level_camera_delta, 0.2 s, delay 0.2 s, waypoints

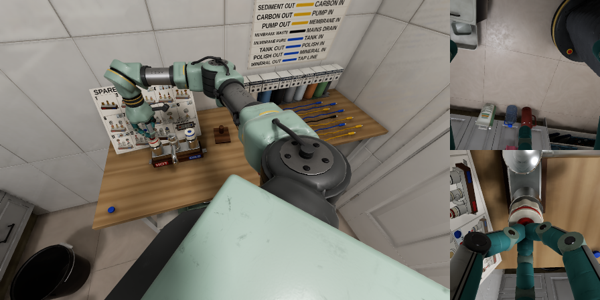R -298 482 480, -1 100 0, -30 0 -95, 0, tips 0 -7 146, 6 3 146, -5 3 146. L -477 315 -227, 0 100 0, 54 0 84, 142, tips 0 82 147, 71 -41 147, -71 -41 147. Base. Head -57 50. Camera 652, 0 77 64, 100 0 0

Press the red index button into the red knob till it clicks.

R491493484499501499500t500505496i492496494m507495494 L499500502500500500500 B500500500 E501500
